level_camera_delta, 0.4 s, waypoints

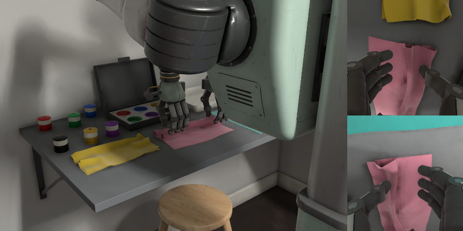R 135 431 1142, 0 100 0, 60 0 -80, 43, tips 0 -32 145, 23 29 147, 0 29 147, -23 28 147. L -14 432 1058, 0 100 0, -60 0 80, 42, tips 0 32 145, 23 -28 146, 0 -28 147, -23 -28 147. Base. Camera 479, 0 35 94, 100 1 0

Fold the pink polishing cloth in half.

R480505525498500499490t500507499i500495499m500495499r500495500 L475505535498500498489t500491499i500504500m500504500r500505500 B500500500
